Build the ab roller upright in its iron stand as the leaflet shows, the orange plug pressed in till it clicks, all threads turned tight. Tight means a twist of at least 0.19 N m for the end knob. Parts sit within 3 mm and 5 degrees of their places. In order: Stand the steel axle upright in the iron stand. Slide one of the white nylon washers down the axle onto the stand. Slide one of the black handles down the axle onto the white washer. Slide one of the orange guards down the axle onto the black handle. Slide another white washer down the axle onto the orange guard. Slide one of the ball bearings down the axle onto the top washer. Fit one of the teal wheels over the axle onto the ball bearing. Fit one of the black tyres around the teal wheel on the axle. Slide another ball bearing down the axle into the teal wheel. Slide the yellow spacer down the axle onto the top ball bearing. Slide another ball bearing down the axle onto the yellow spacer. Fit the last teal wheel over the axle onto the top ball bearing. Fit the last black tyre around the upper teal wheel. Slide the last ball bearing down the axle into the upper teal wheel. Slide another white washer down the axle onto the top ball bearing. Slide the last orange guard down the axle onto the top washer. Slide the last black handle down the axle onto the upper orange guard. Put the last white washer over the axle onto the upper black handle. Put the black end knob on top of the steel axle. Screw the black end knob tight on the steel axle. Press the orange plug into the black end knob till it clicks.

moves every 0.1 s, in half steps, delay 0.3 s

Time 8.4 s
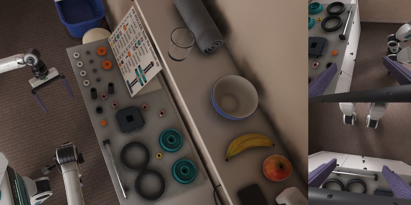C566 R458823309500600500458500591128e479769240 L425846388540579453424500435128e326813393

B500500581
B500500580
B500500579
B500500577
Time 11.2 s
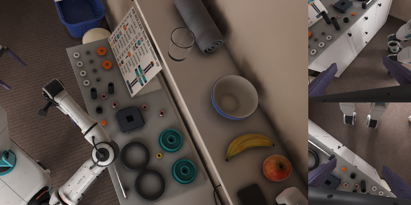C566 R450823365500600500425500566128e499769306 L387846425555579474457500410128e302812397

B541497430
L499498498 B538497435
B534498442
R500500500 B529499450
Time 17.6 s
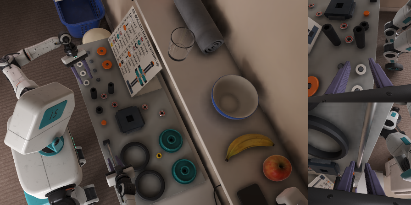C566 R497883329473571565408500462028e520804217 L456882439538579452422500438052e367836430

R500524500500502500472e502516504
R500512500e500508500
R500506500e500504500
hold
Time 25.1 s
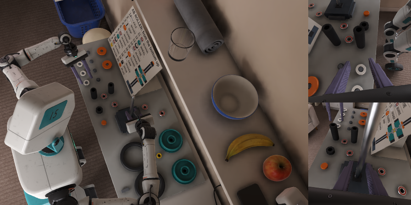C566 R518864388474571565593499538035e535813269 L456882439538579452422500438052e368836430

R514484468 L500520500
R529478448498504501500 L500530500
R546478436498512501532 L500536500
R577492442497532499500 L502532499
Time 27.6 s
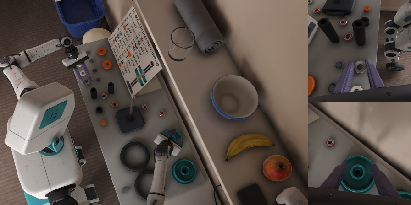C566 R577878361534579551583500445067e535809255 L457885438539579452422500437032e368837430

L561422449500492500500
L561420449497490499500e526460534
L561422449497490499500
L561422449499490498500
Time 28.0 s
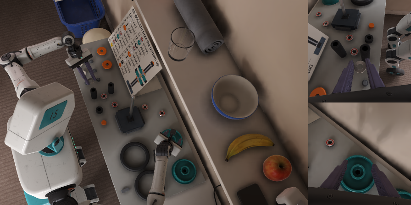C566 R577878360534579551583500445067e535809255 L467868429541580455425500434032e371833435

L561420449499490498500
L559420450499490498500
L559422450499490498500
L561422449499490498500
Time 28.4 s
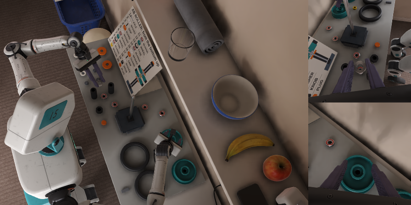C566 R577878361534579551583500445067e535808255 L480850418544579458431500428032e379819444

L562420448497490499500
L561420451497490497500
L561420451498490496500
L561418451499490498500e559404485
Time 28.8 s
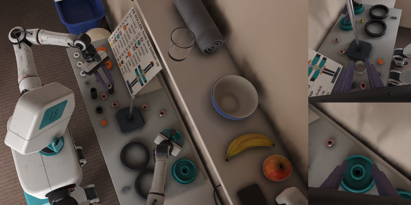C566 R577878361534579551583500445067e535808255 L493833407546580461436500423032e391796449

L561418451499490498500
L561424449499492498500
L558438452499492498500
L553460457499494498500
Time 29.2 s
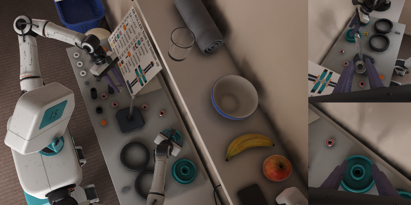C566 R577878360534579551583500445067e535808255 L507816396549580465442500418032e404773445

L543488470
L529506483499498498500
L516508491
hold
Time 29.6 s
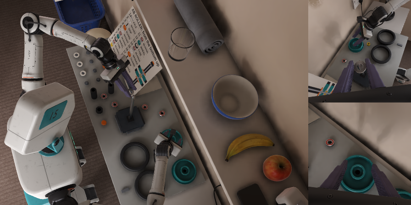C566 R577878360534579551583500445067e535808255 L518807387551580467446500416032e415760438

hold
hold
hold
hold
L500508500
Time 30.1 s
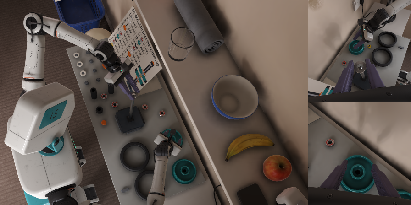C566 R577878361534579551583500445067e535808255 L520808386552579467446500416032e417760438

L500516500
L500524500
L500526500
L500524500
L500518500
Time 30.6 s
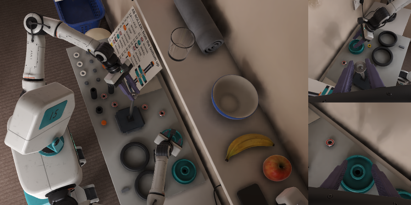C566 R577878360534579551583500445067e535808255 L520811386552579467446500416032e417760438

L500510500
L500504500
hold
hold
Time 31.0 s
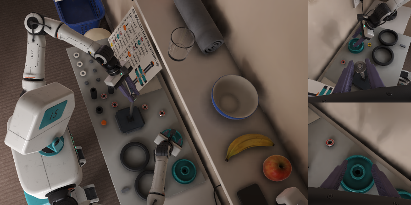C566 R577878360534579551583500445067e535808255 L520815386552579467446500416032e417761439

L500516500
L500538500e502514510
L500566500e507522515
L500588500
L500600500
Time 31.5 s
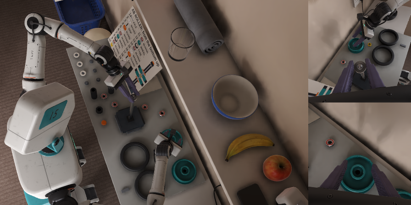C566 R577878360534579551583500445067e535808255 L520819386552579467446500416032e417763440

L500604500
L500606500
L498606501
L498604501e545514498
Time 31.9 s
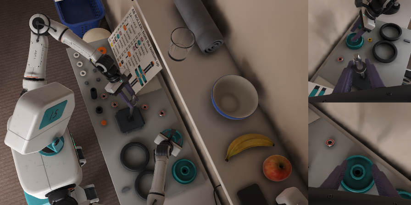C566 R577878360534579551583500445067e535808255 L520837386552579467446500416032e421766442

L501604502e552516494
L501604502e556526497
L500598500e544554511
L500580500e526564519
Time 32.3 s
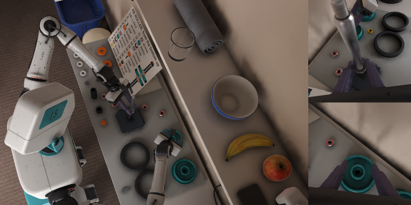C566 R577878360534579551583500445067e535808255 L520861386552579467446500416032e432770441

L499558503e509562520
L500538504e502544514
L501526502501500497513e503528507
L501514502e500516504
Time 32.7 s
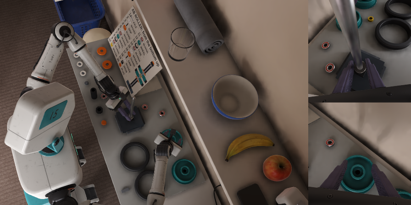C566 R577878361534579551583500445067e535808255 L520881385551579466446499416032e439782444

L501504502500500500500e497506503
hold
hold
hold
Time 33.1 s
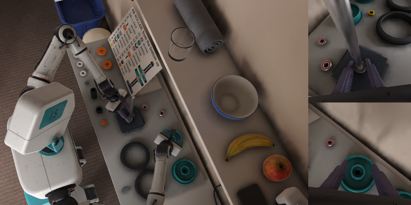C566 R577878360534579551583500445067e535808255 L520885386552579467446500416032e439786445

hold
hold
hold
hold
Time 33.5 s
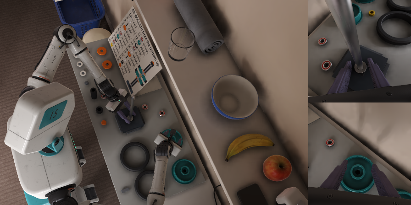C566 R577878360534579551583500445067e535808255 L520885386552579467446500416045e439786445

L491488504
L479472512
L467454524
L458446534500500500506
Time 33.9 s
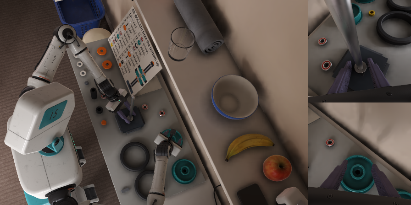C566 R577878361534579551583500445067e535808255 L519883387552579467446500416045e438785445

L462454537500502500500e445442489
L472468536501504502500e432496510
L476476535501506502500e425530523
L475476537500506500500e420540522
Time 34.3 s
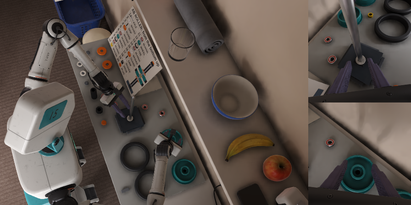C566 R577878360534579551583500445067e535808255 L511874393552578467446500416045e426773444

L466470557500508500500e401564522
L457464580501512502500e387588517
L452460594501516502500
L452460594500516500500
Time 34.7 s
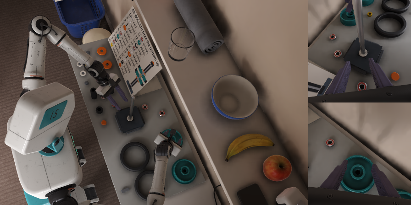C566 R577878360534579551583500445067e535808255 L504867405550579464441500419051e407782449

L458470582500514500500
L463484569501510502500
L475506548502506504500
L489526525
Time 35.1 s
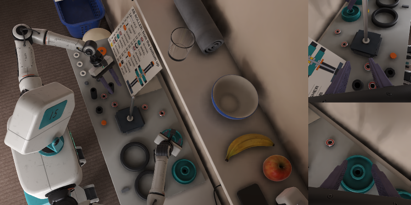C566 R576878360534579551583500445067e535808255 L495860421547578458433500426051e388802449

L498526510503500501500
hold
hold
hold
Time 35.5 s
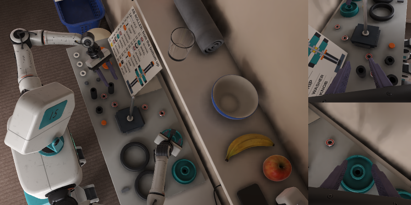C566 R577878360534579551583500445067e535808255 L492863428545578457431500428051e387806448

L499512503
L498528501
L500548500
L501560502
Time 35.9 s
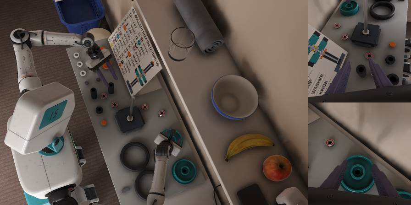C566 R577878360534579551583500445067e535808255 L492864428545579458431500428051e387806448

L501564502
L500560500
L500544500
L501526502500500500460
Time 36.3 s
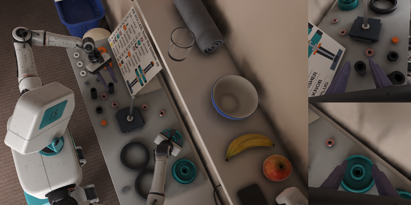C566 R577878360534579551583500445067e535808255 L491878428545579457431500428051e390802449

L501512502500500500460
L500504500500500500460
L500500500500500500460
L500500500500500500490
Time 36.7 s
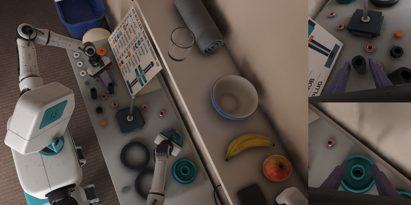C566 R577878361534579551583500445067e535808255 L491883428545579457431500428043e393798450

L500500500500500500490
L500500500500500500490
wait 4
L500482500
L501462497e481518496
L506440489e476522495
L511424480500498500500
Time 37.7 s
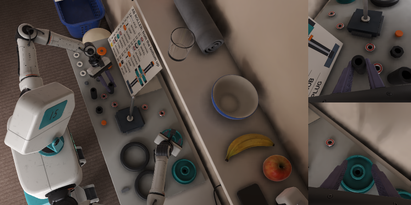C566 R577878360534579551583500445067e535808255 L491882428544579457431500428032e393799450

L520408467501496502500
L526400456500494500500
L530398449500494500500
L530398449498494501500
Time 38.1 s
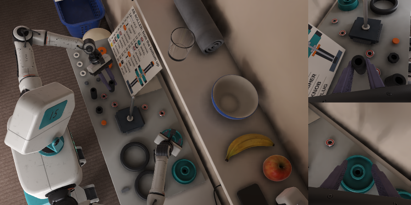C566 R577878361534579551583500445067e535808255 L493868425545579458432500427032e389801449

L530398449497492499500
L530398449499492498500
L530398449499494498500
L530398449499494498500
